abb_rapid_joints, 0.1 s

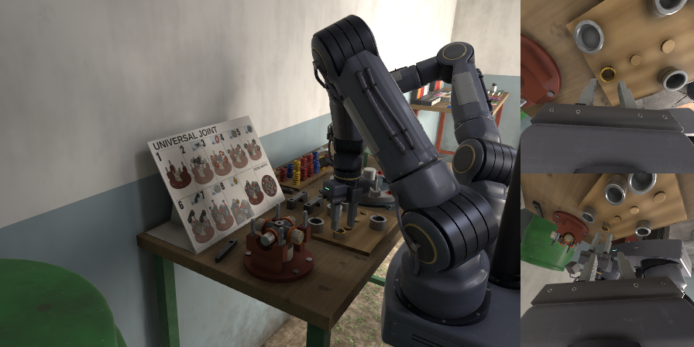R joints 45 35 47 95 -2 80 42, 397 -182 1026, -34 66 -67, -66 -67 -33, 37. L joints -29 46 17 110 -38 47 44, 338 -45 907, 0 0 -100, -49 -87 0, 39. Torso joints 532. Base. Camera -25 840 1375, 54 -77 -34, -82 -58 1
T_ROB_R: MoveAbsJ [45.0,35.3,47.3,95.2,-1.8,80.1,42.0], vmax, fine, tool0;
T_ROB_R: g_MoveTo 37.0;
T_ROB_L: MoveAbsJ [-28.8,45.6,16.7,110.2,-38.2,46.8,44.4], vmax, fine, tool0;
T_ROB_L: g_MoveTo 39.4;
Set_torso [532.4];
Set_base [0.0,0.0,0.0];

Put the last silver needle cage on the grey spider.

T_ROB_L: MoveAbsJ [-28.9,45.9,16.5,110.3,-38.4,46.4,44.6], vmax, fine, tool0;
Set_base [0.1,0.1,0.0];
